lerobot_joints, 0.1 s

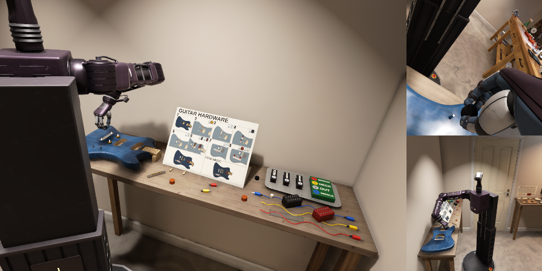R joints 83 42 -107 91 124 -69 -99, 412 -120 170, -1 0 -100, -70 72 1, 13, tips 13 26 104, 20 50 106, 5 53 105, -9 35 47, -18 35 43. Torso joints 838. Base. Camera -704 -241 657, 85 -30 -44, -30 -95 7
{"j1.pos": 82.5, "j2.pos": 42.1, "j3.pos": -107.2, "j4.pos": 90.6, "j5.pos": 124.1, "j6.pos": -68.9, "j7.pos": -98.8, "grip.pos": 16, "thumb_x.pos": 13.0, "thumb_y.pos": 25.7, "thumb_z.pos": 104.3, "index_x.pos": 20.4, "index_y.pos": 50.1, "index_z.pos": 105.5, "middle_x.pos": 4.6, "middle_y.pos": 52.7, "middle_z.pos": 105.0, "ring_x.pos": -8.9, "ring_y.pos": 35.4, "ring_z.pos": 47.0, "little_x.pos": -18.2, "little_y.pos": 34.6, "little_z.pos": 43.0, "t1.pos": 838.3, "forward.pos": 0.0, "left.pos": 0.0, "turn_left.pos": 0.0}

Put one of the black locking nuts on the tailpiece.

{"j1.pos": 82.5, "j2.pos": 42.1, "j3.pos": -107.2, "j4.pos": 90.6, "j5.pos": 124.1, "j6.pos": -68.9, "j7.pos": -98.9, "grip.pos": 0, "thumb_x.pos": 13.7, "thumb_y.pos": 34.4, "thumb_z.pos": 101.7, "index_x.pos": 19.1, "index_y.pos": 44.9, "index_z.pos": 104.0, "middle_x.pos": 5.4, "middle_y.pos": 48.5, "middle_z.pos": 103.1, "ring_x.pos": -9.0, "ring_y.pos": 35.6, "ring_z.pos": 46.6, "little_x.pos": -17.8, "little_y.pos": 34.7, "little_z.pos": 43.2, "t1.pos": 838.3, "forward.pos": -3.0, "left.pos": 2.5, "turn_left.pos": 2.3}
